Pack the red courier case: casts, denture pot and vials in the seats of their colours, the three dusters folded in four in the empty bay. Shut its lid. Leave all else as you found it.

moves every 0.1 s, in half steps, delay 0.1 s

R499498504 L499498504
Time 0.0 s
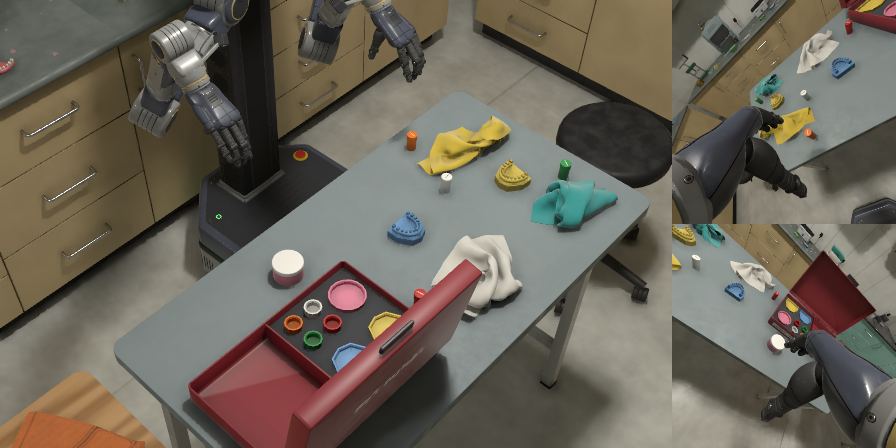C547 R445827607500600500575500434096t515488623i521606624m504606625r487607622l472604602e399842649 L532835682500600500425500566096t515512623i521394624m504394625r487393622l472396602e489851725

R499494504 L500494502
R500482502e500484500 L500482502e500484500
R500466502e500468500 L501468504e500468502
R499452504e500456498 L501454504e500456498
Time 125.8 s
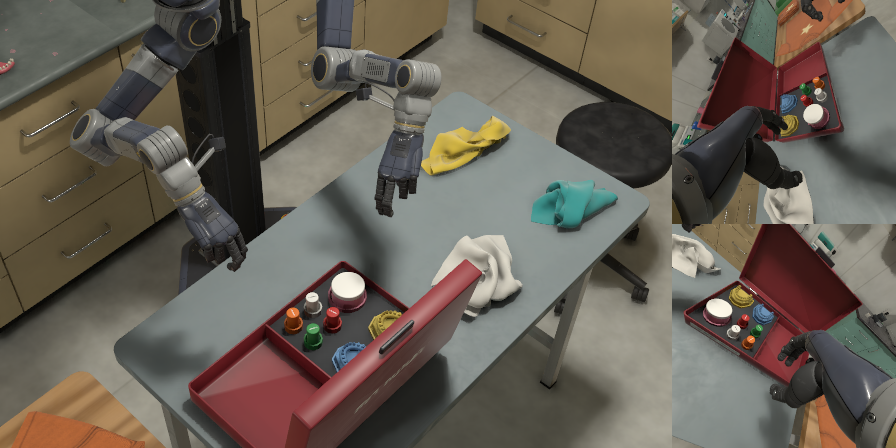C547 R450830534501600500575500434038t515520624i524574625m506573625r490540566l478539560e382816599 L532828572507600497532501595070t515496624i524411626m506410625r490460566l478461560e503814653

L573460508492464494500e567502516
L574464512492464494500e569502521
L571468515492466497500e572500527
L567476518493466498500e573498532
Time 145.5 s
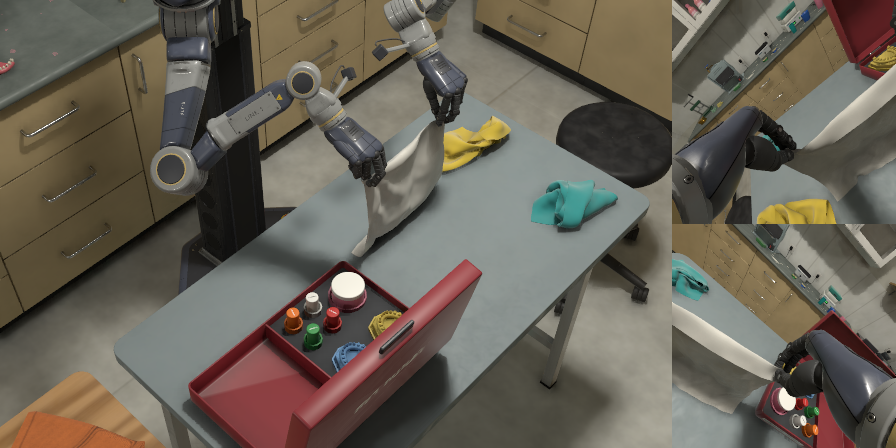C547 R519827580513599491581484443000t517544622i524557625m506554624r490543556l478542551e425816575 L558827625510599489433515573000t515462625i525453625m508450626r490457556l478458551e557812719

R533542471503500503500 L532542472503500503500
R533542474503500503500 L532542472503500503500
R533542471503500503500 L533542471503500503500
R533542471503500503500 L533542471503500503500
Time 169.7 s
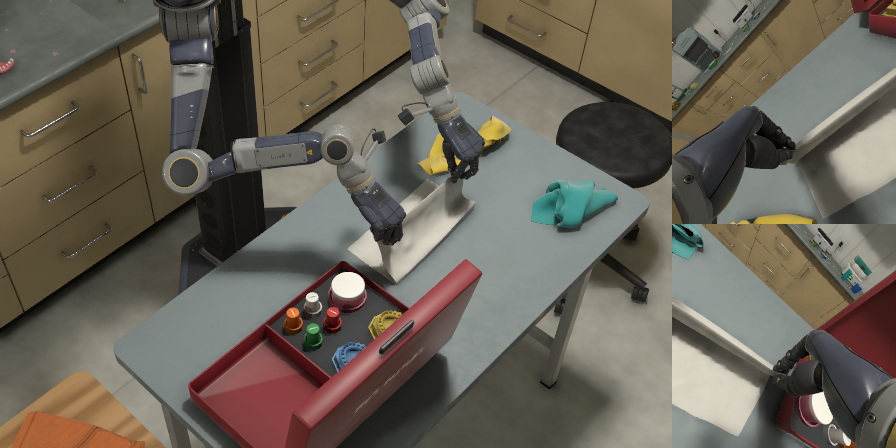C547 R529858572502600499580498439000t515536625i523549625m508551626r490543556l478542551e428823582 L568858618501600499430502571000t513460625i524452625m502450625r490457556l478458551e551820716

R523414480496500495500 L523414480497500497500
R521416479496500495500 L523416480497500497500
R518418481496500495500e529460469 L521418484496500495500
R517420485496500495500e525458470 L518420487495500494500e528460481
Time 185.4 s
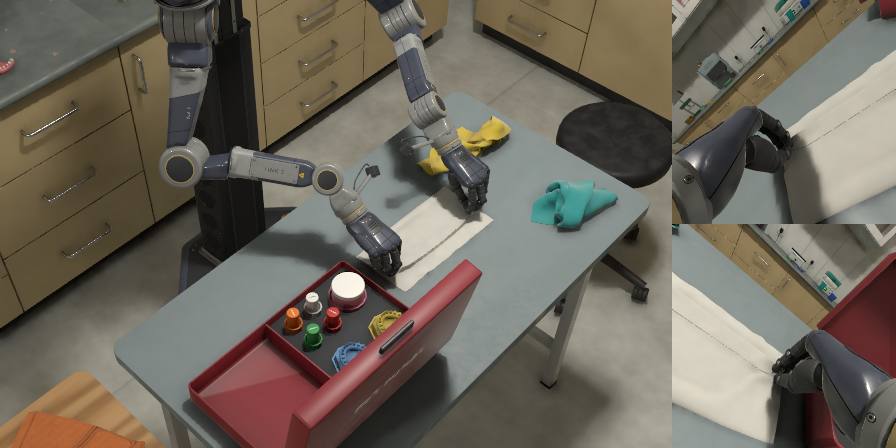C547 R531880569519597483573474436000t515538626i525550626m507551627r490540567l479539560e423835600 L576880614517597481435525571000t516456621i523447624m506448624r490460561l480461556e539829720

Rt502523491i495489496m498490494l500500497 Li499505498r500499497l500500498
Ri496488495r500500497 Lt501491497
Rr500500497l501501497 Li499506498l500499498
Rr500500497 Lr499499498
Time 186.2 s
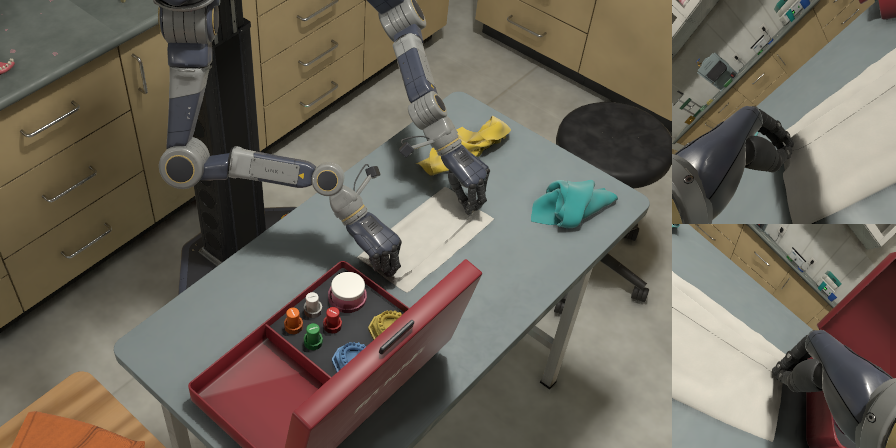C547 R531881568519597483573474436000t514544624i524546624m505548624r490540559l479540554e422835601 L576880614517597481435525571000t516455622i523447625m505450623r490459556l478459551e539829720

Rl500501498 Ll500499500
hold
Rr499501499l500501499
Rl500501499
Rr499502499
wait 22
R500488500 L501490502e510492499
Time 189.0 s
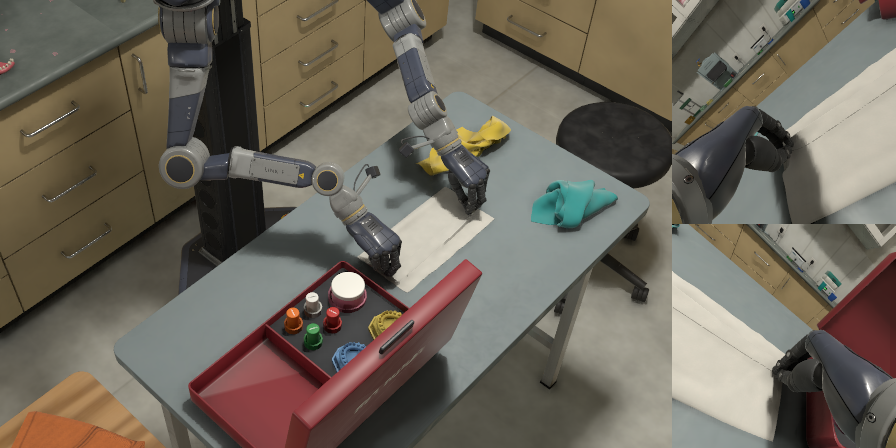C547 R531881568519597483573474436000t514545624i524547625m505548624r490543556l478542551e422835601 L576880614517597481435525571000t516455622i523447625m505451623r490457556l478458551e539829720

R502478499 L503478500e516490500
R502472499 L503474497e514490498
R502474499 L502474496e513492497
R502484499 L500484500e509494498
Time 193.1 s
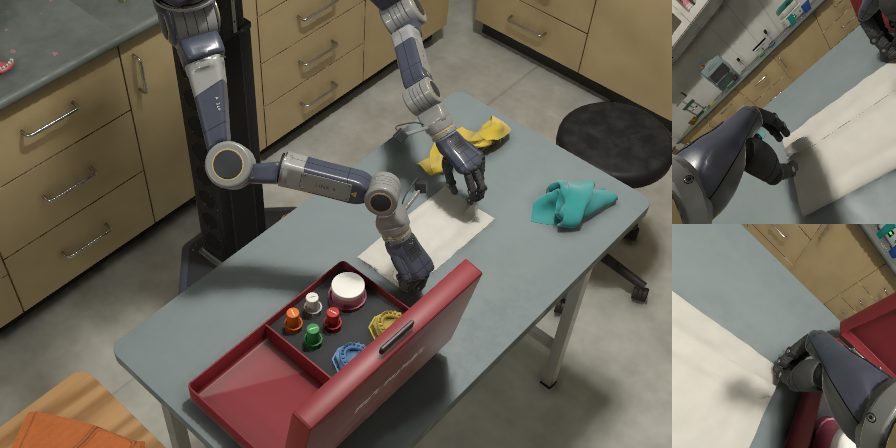C547 R540879559484598514574521435000t515545624i524551625m506550625r490542559l478541553e450815579 L573872616517597482434525571039t515480624i524426625m506426625r490459566l479461560e539828724

R493476514495500494500t500497500i500502500m500503500l501498503 L490500501511496509500
R490472519493500492500t500485500i500512500m500513500r500497504l500499503 L490500504512496511500
R486476523493500492500t500492501i500505501m500506501r500498504 L489502502511496509500
R481488530492500491500t500488500i500511500m500511500l500500502 L493502501508498509500
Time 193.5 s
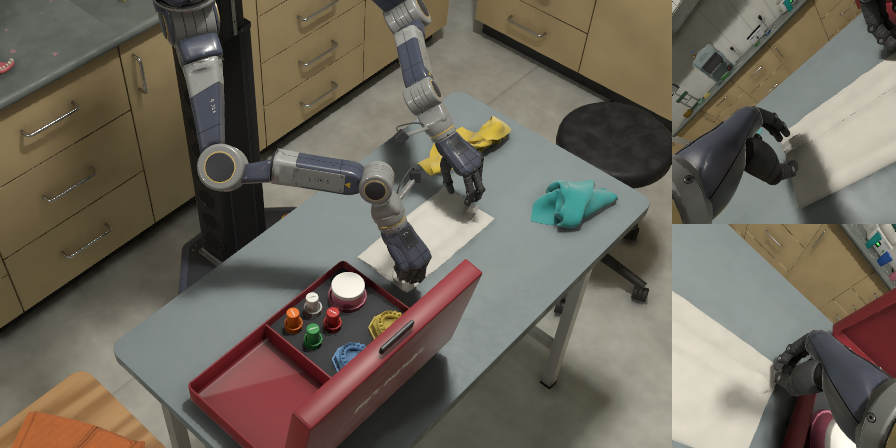C547 R539874562489599510574515435005t515537624i524557625m506558625r490540562l478540556e446817579 L571873616511599489431516570039t515480624i524426625m506426625r490459566l479461560e542827721

R478500538492500491500t500495500i500504500m500504500r500500502 L498504501508498509500e521484484
R472504544491500489500t500488500i500511500m500511500l501500502 L498504501507498508500
R472506544491500489500t500496500i500503500m500503500r500501501e457530527 L497504500507498508500
R475508541491500489500t500490500i500510500m500509500r500501501e463526527 L498506501508498506500
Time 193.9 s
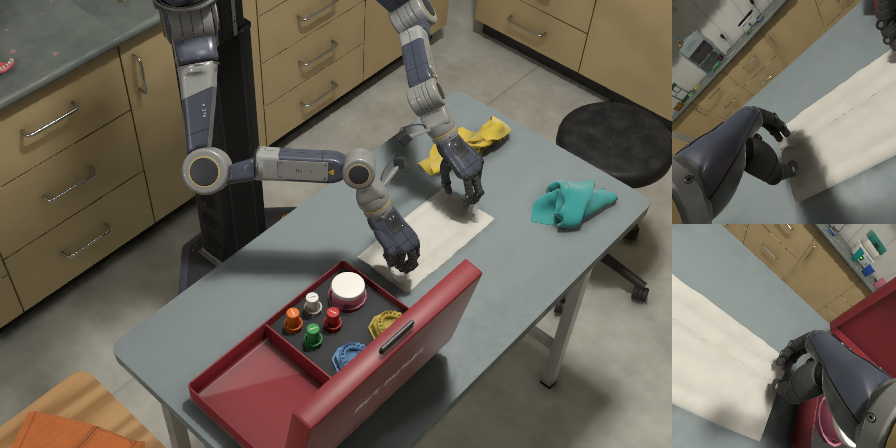C547 R534874570497600503575505434025t515527624i524567626m506567625r490539565l479540558e437823583 L570874616505600495429507570039t515480624i524426625m506426625r490459566l479461560e545825718

R480510531492500491500l500499501 L500508500507500505500
R489514518495500494500 L501512502503500503500
R497516505m500502500 L498516501
R498520501 L498520501
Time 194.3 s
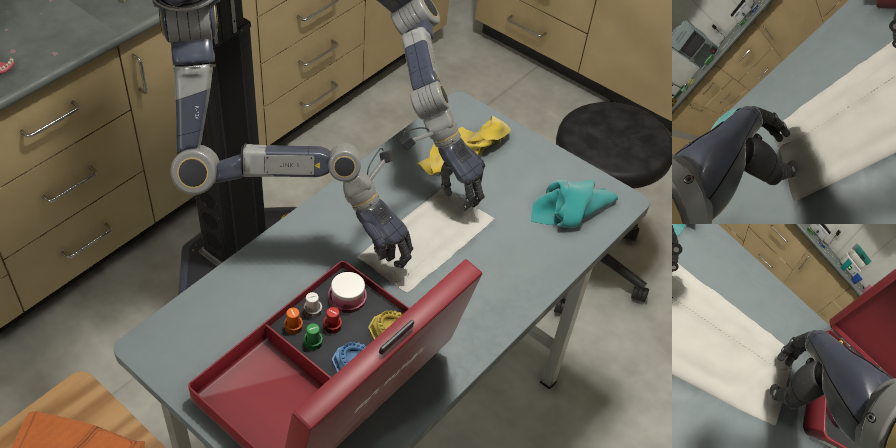C547 R531877575503600498575497434040t515520624i524574626m506574625r490540566l479539560e430828589 L570876617502600498428502570039t515480624i524426625m506426625r490459566l479461560e546824715

R498520501 L498520501500500500500
R498516501 L498516501
R498512501 L498512501
hold
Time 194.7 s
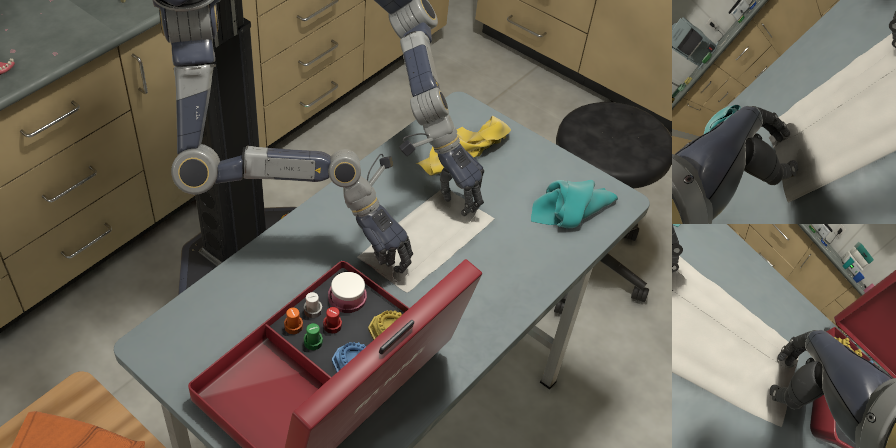C547 R531881575502600498575497434040t515519624i524575626m506574625r490540566l478539560e430829590 L570881617502600499428502570039t515480624i524426625m506426625r490459566l479461560e545825715

R498500501
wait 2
R498500501 L498500501
R500502500t500497500i500503500m500504500 L498502501t500504500i500496500m500496500
R502502499 L502502499
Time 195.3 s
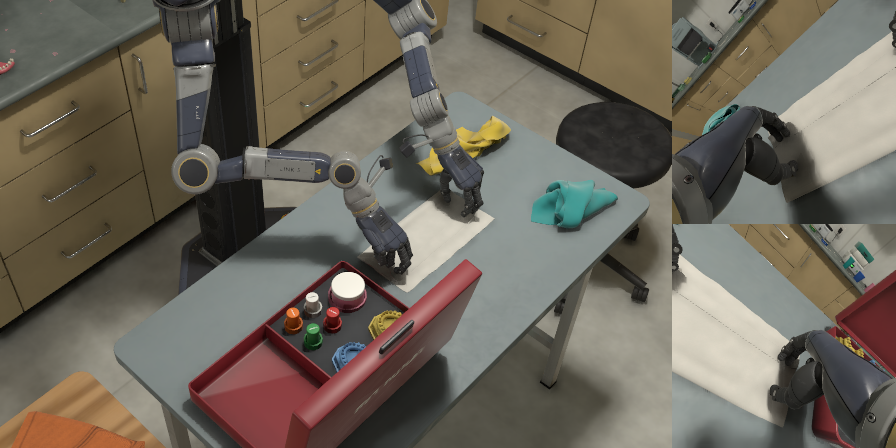C547 R531881575502600498575497434041t515519624i524575626m506574625r490540566l478539560e430829590 L570881617502600498428502570040t515481624i524426625m506426625r490459566l479461560e545825715

R503502497t500496500i500504500m500505500 L505500496t500504500i500496500m500495500
R505502496501500502500t500493500i500506499m500507500 L505500496t500506500i500496500m500494500
R505500493t501494500 L505500496m500494500
R505500493t501490500i500509499m500510500 L503500495t500507500i500494500m500491500
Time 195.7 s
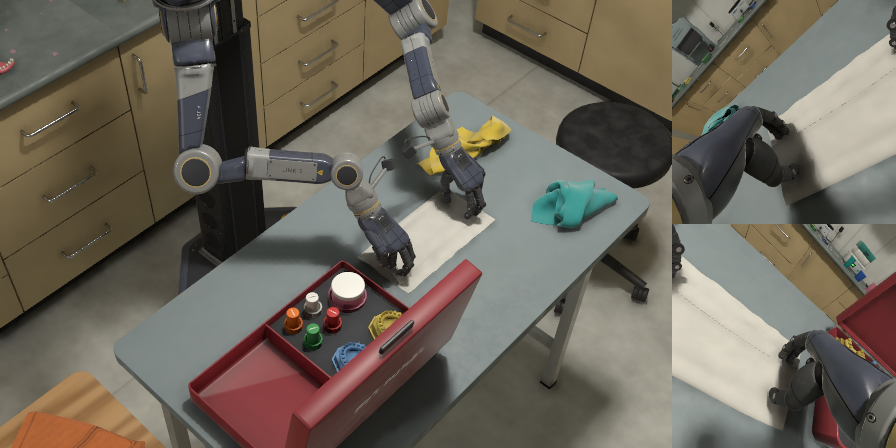C547 R532881574502600499575498434051t514514624i524580625m506580625r490540566l478539560e432829590 L571881616502600498428502570050t515486624i524421625m506420625r490459566l479461560e545825714

R505500496i500504500m500507500 L503500495501500502500i500496501m500493501
R505500496t501489500i500505501m500511500 L505500496t500510500i500492500m500489500
R503500495i500502501 L506500495t501506500i500497500m500493500
R505500496t500489499i500505500m500512500 L506500495t500507500i500492500m500489500
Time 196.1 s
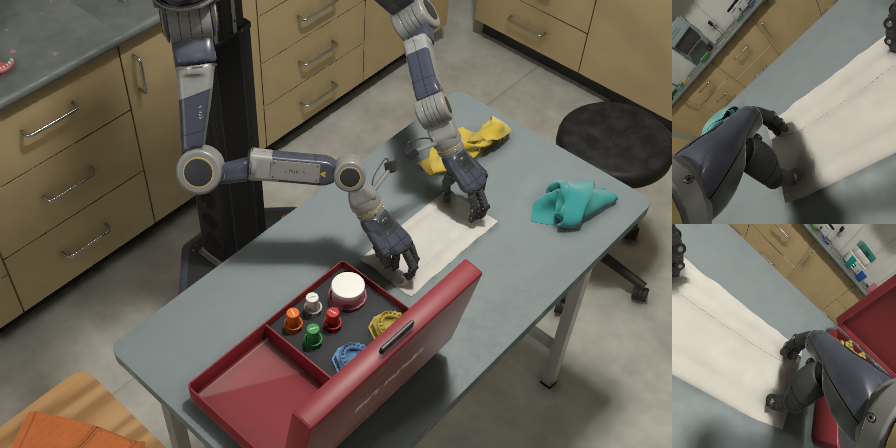C547 R533881573502600499575498434070t515504624i524587625m506589625r490540566l478539560e433828589 L572881614501600499428501570067t515494624i524413625m506411625r490459566l479461560e546824713

R505500496m500509500 L505500496t500503500i500495500m500491500
R503500497i500503500
Rt500503501i500498500 Lm500495500
Rt500511502i500495501m500496501r500500499l500500499 Lt500504500
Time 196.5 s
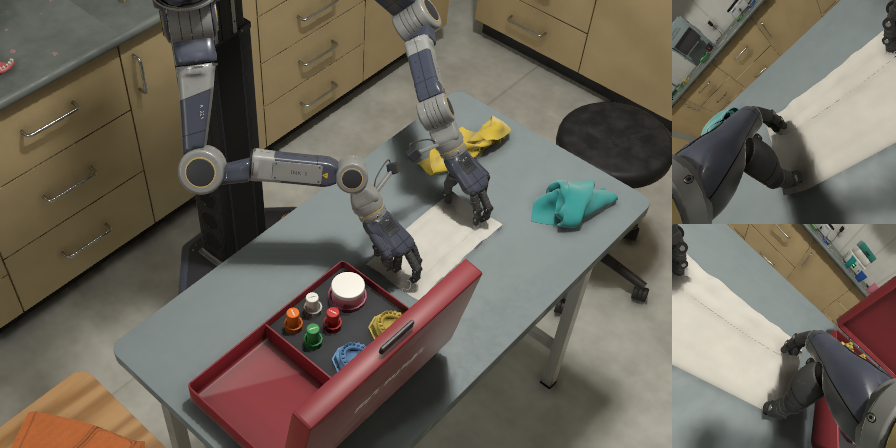C547 R534882572502600499575498434085t515495623i524592625m507598625r490540566l478539560e434827588 L573881613501600499428501570075t515496624i524408625m506403625r490459566l479461560e547824711

Rt500506501i500500501r500500501l501500500 Lm500500501
Rt500505500i500498500r499500500 Lt500504500i500501500m500501501
Rt500509500i499495500m500495500r500500498l500501498 Lm500502501
Rt500515501i499491500m500492500r500500497l501500497 L498500501t500501500m500498500
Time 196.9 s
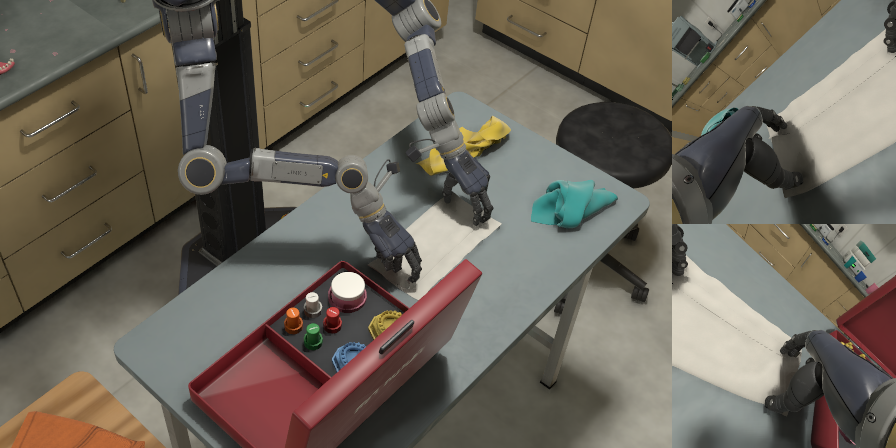C547 R534881572502600499575498434073t515504625i524589626m507595625r490540566l479539559e434827588 L573881613501600499428502570077t515498624i524408625m506403625r490459566l479461560e547824711

Rt500512500i500492500m500492500r500500497l501500497 Lt500495500i500502500m500501500r500500499l500500499
Rt500506500r500500497l501501497 Lt500490500i500504500m500504500r500500497l500500497
Rt500502499i500496499m500496500r500500497l500500498 Lt500489500i500505500m500505500
Rt500501499i500495499m500496499r500500497l500500498 Lt500493500i500504500m500505500r500500497l501500497
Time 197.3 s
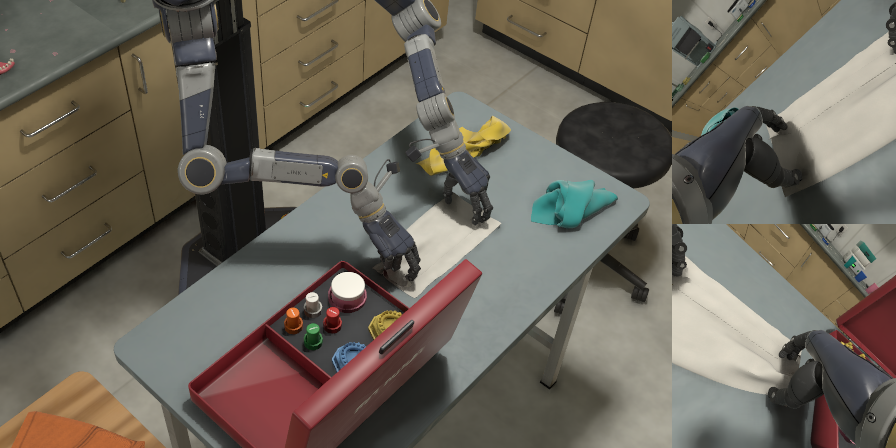C547 R534881572502600499575498434053t516515625i524580626m507587625r490540562l479540555e434827588 L573881613501600499428502570068t515492625i524411625m506405625r490459564l479461558e547824711

Rm500496500r500501498l500501498 Li500504500m500505500r500500497l501499497
Ri500497500l500501500 Lr500500497
Rm500498500r500501501 Li500502500m500503500r500499498l500499499
Rr500500502l500499502 Li500502500r500499500
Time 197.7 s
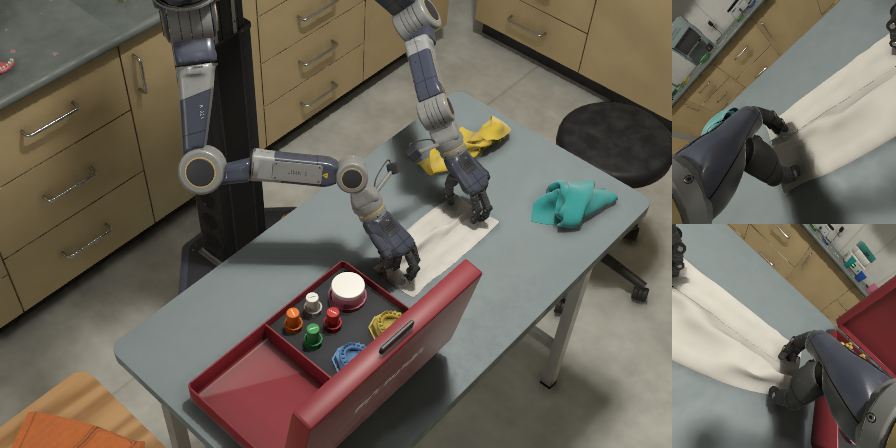C547 R534881572502600499575498434048t516516624i523576625m507583625r490541560l479540554e434827588 L573881613501600499428501570060t516487624i524416625m506410625r490459561l479460555e547824711

Ri500499500m500498500r500500503l500499502 Lm500502500l500500501
Rl500499502 Lr500500502l500500502
R498498501t499499500r500500502l501500502 L498498501l500501502
R498490501 L498490501r500501502l500501502
R498480501r500500501 L498480501
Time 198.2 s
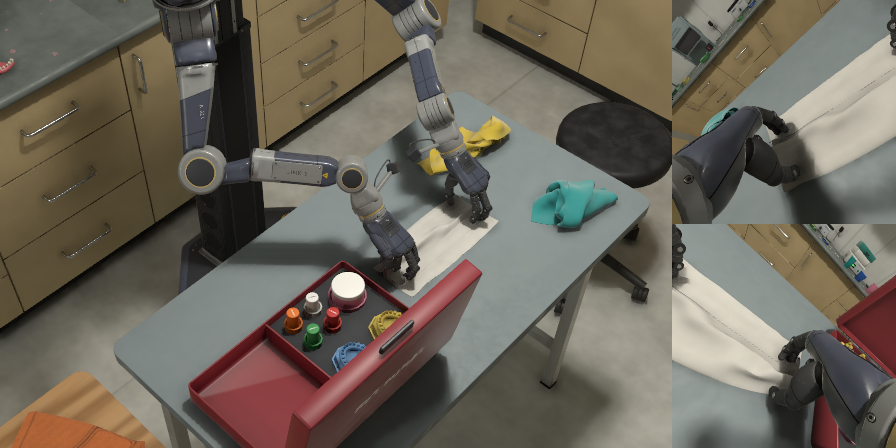C547 R534881572502600499575498434047t516516624i523575625m507581625r490541563l478539557e434827588 L573881613501600499428501570058t516487624i524417625m506411625r490459562l479460556e547824711

R498468501r500500501l500500501e502490485 L498470501m500501500r499500501l500500501e516488500
R497462500500498500500t500496500i500507500m500501500r500500502l500500502 L501462502t500505500i500497500m500502500r499500502l500500502
R498462491501492502500t500492500i500511500m500505500 L510460505500504500500r500500502
R497460481501486502500t500498500i500504500m500499500 L521460508501508502500t500499500i500503500m500503500r500500502
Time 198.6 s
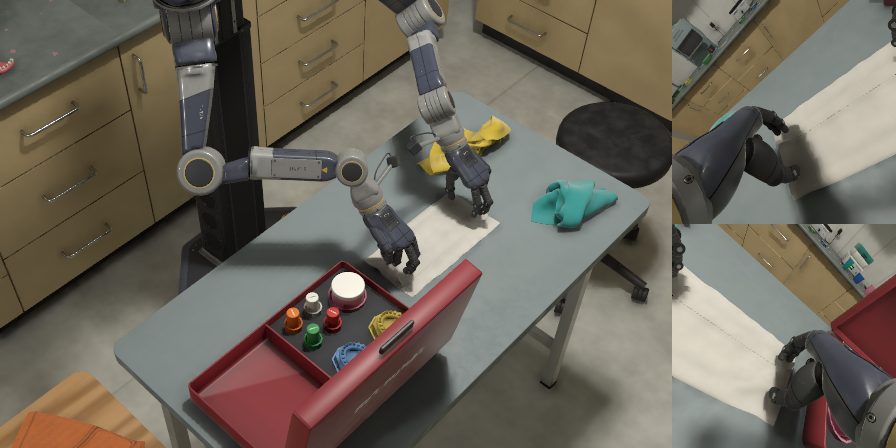C547 R534876572502600499575498434049t515515624i523577625m507581625r490541565l479539558e434826586 L573876614501600499428501570058t515488625i524417625m506413625r490459564l478461558e549822712

R495460473501482502500i500499500 L532460512501510502500m500505500
R494460466501482502500t500505500m500497500 L537460515501512502500t500493500i500505500m500508500
R495464467500482500500t500506500i500495500m500495500 L536466514501512502500t499496500i500505500m500510500
R496472474500482500500i500495500 L530472513500510500500t499496500i500505500m500505500
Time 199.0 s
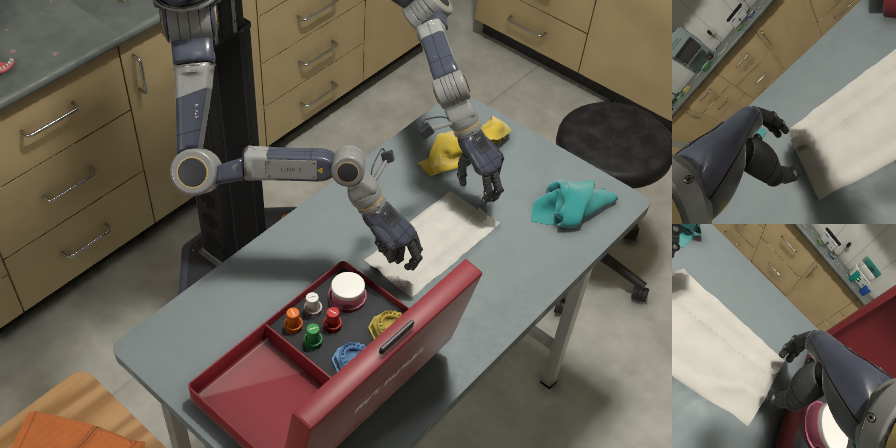C547 R533867566500600500583500444053t515513624i523581625m507580625r490541566l479539559e432821580 L580867616500600500434500575053t516487625i524419625m506418625r490459566l478461559e553817715

R497484487t500504500i500495500m500495500 L515484508500506500500t500496500i500505500m500504500
Rt500503500i500499500m500499500 L503494503t500501500i500501500m500501500
R497498500500500500500t501512498i500495499m500495499r500500498l500500498 Lt501494499i500503499m500504499r500500499
Rt500501500i500499500m500499500r500499500l500499500 L498498501t500498500i500501500m500501500r500501500
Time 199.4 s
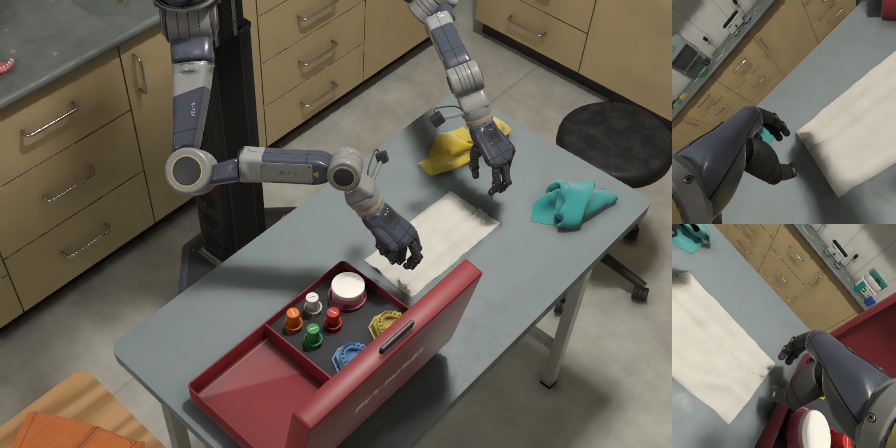C547 R533863563500600500587500451042t515518624i523576625m507575625r490541566l479539559e431818577 L584864617500600500437500578043t515483625i524425625m506425625r490459566l478461559e556814716

R498500501500498500500t500499501i500499501m500499501r500499501 L498498501500502500500t500495500i500502500m500502500
R500502503500490497500i500500501l500500501 L498500501497512500500t500499500i500499500m500500501r500500501
R500504503499482496500m500499500e489492494 L497504500496526498500t500501500e508488515
R500504503499476493500i500499500 L497506497493534498500t500501500i500501500
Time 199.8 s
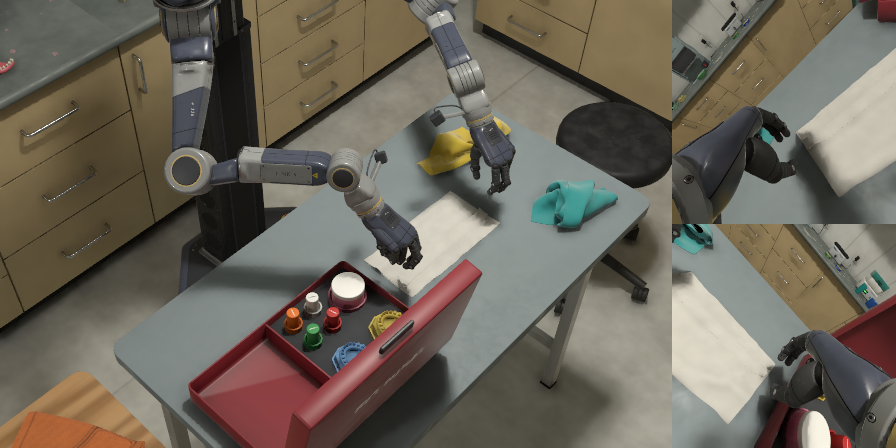C547 R533864562501600500589499454038t515521624i523574626m507574626r490540566l479539559e430818577 L584864617500600500441500580037t515479624i524426625m506427625r490460566l478461559e556814717

R500504500499476493500t500501500i500499500 L497506497493534498500m500501500
R500508503499476493500i500498500m500499500 L497506497493532498500t500496499i500501500m500503499r500500499
R501510502499476493500t500502500m500498500 L496508495493534498500t500499500i500501500m500501499r500500499
R503510503499474493500t500505499i500497499r500500499 L498510494493534498500t500497499m500502499
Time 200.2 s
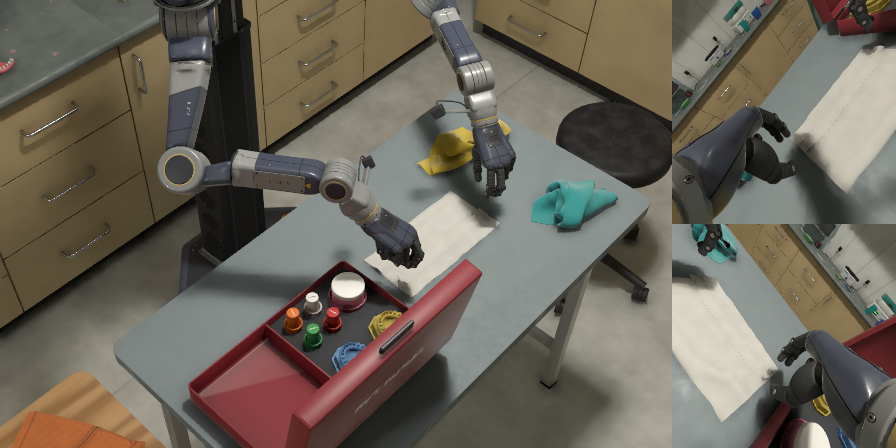C547 R534865563506600500595494471037t515521625i523572626m507573625r490540566l478539559e427817576 L583865616501600495463505593036t515479624i523427625m506428625r490460566l478461559e557812720

R501510504499474493500t500502500i500498500m500498500r500501500 L498510494492534499500t500500501m500500501
R500510503499476493500t500504499i500497499 L495510494492534499500t500498500m500501500
R501510502499476493500t499500500i500499500m500498500 L495510494493534498500t500500501i500501500r500500501
R501512502499476493500t500503500i500499500e505492493 L496512495493534498500e503502479
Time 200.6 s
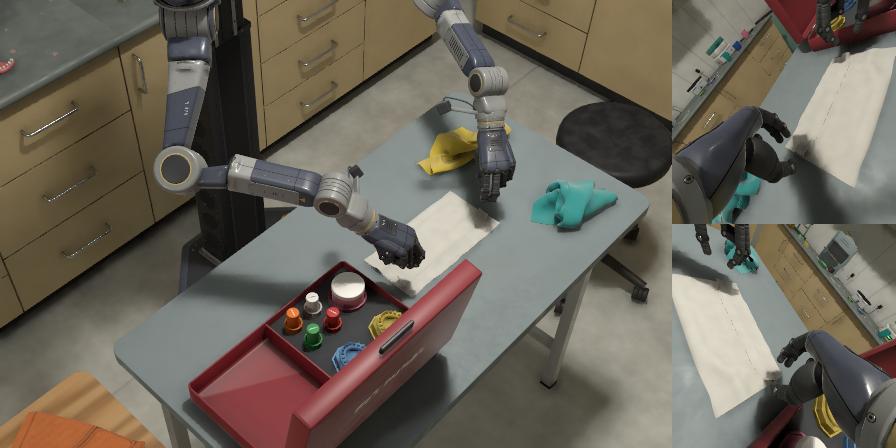C547 R535868563511599500599489490031t515524624i523569625m506570625r490540566l478539559e426816575 L583868614499599489488511599034t515477624i523428625m506429625r490460566l478461559e558811719

R501512502499476493500t500500501 L496514495493534498500i500502500
R500512503499476493500t500503500i500499500m500498500 L497512497493534498500m500500501
R500514503499476493500t500499500m500499500 L496514498493532498500
R500518503499484496500 L497518500496520498500
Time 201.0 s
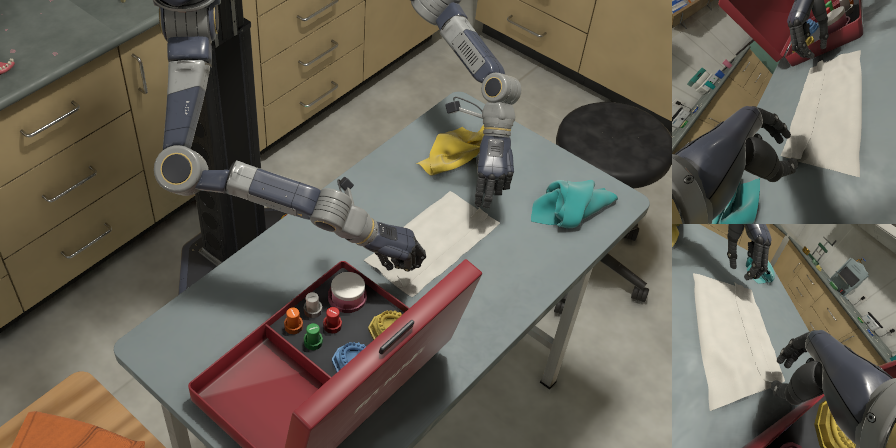C547 R535871563516599502598484508028t515526625i523568625m506569625r490541566l478539559e427815575 L583871613497599485514515598032t515477625i523430625m506430625r490460566l478461559e557812715

R497522503 L498522501
R497526503 L498526501500502500500
R498526501 L498528501
R498522501 L498526501
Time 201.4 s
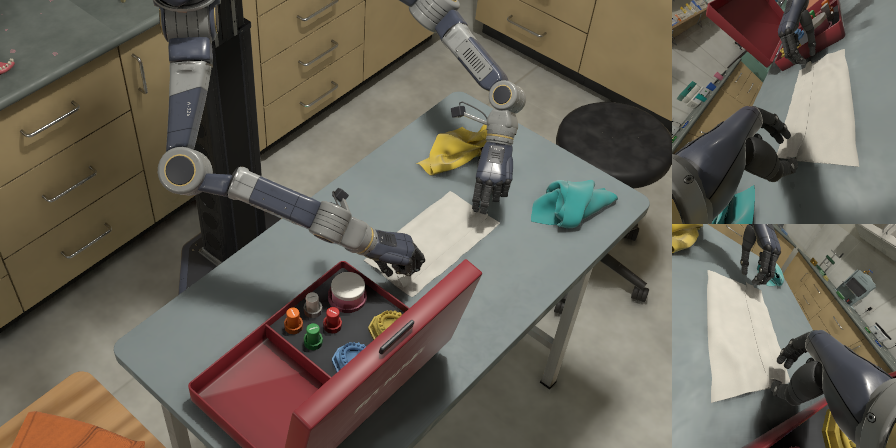C547 R535876563517598503597482515028t515525624i523568625m506568625r490541566l478539559e428817576 L583876613496599483523517596032t515477625i523430625m506430626r490460566l478461559e556814711

R498518501 L498520501
R498510501 L498510501
hold
hold
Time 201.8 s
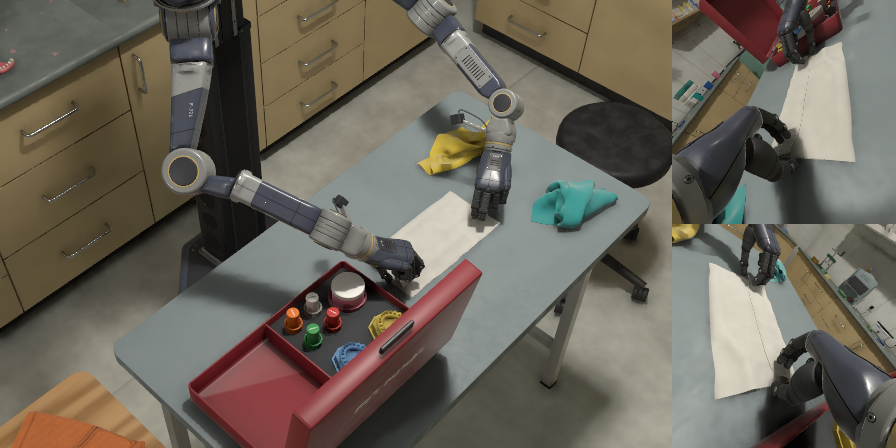C547 R535880563517598503597482515028t515525624i523568625m506568625r490541566l478539559e429819578 L583880613496599483523517596032t515477625i523430625m506430626r490460566l478461559e555816709

L497498503
hold
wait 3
R503498503t500501500 L499498496t500499500i500501501m500501500
R505498503 L496498490t500498500i500502501m500502500
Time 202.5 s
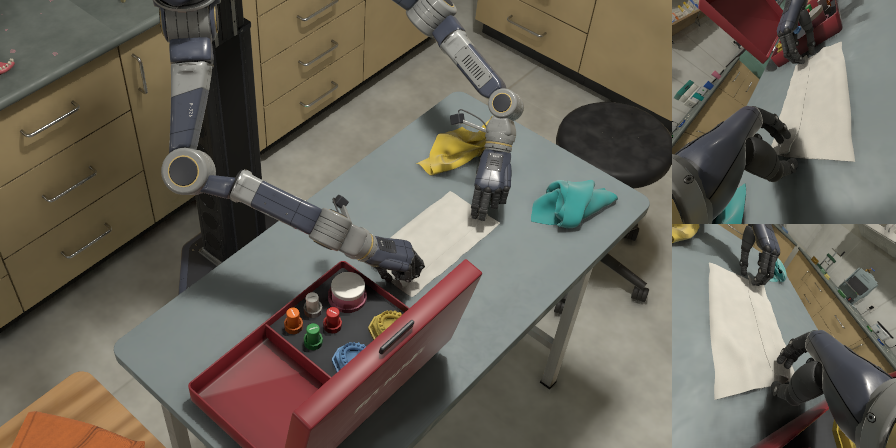C547 R535880563517598503597483515028t515525624i523568625m506568625r490541566l478539559e429819578 L583880613496599483523517596032t515477625i523430625m506430626r490460566l478461559e555816710

R508498503t500506499i500498500m500498500r500500499 L498498489t500494499i500501500m500503499r500500499
R508498503t500503500m500497500r500499500 L499498490t500496500i500504500m500504500
R507498502t500503500i500499500m500499500 L498496491t500495499i500504499m500502499
R504498502t501506498i500497499m500497499r500500498l501500498 L498496494t500498500i500504500m500503500
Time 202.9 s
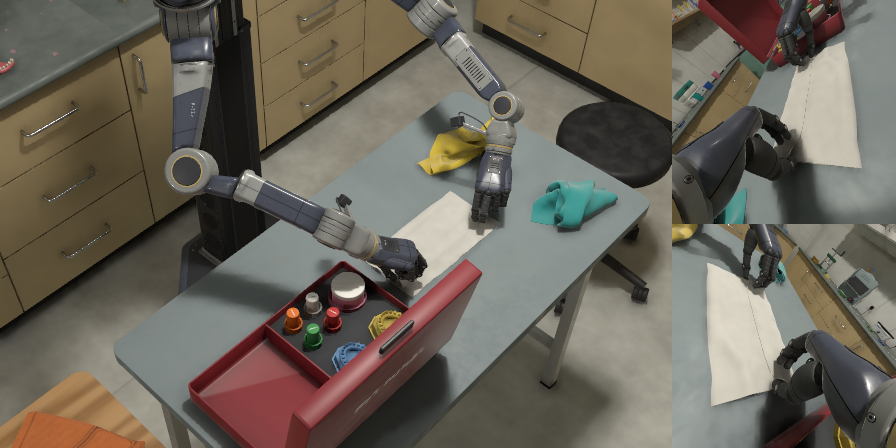C547 R537880564517598503597483515023t515529624i523566625m506566625r490540566l478539559e431819578 L582880610496599484523517596025t515473624i523432626m506433625r490460566l478461559e555815707

R503498503t500499500i500501500m499500500r499500500l501500500 L497496497t500498500m500501500
R503498503t500503500i500499500m500498500 L497496497t500494498i500503499m500503499r500500499l501500499
Rt500507499i500497500m500496499r500501498l500500498 L497496497t500499500i500501500m500501500r500500501l501500500
Rt501512497i499494499m500494498r500500497 Lt500495499i500503499m500503499r500500499l500500499
